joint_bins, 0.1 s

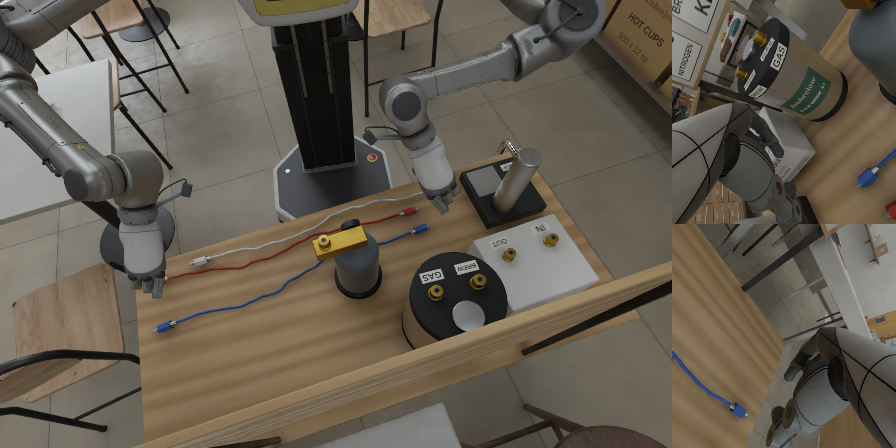R joints 59 72 -69 100 -139 60 -137, 651 -385 206, 6 -38 -92, 99 13 1, 21, tips 15 25 122, 17 77 123, 7 47 80, -11 44 71. L joints 55 52 -78 127 30 -104 86, 552 224 201, -13 36 -93, -98 -16 7, 20, tips 16 -25 122, 17 -76 123, 7 -47 80, -11 -43 71. Torso joints 793. Base. Camera 966 5 917, -47 -1 -88, 13 99 -8

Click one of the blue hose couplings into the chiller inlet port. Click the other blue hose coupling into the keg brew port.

124 124 126 118 122 120 126 52 128 128 128 128 128 128 128 128 128 128 128 128 126 123 121 121 121 128 131 51 128 128 128 128 128 128 128 128 128 128 128 128 127 128 128 128
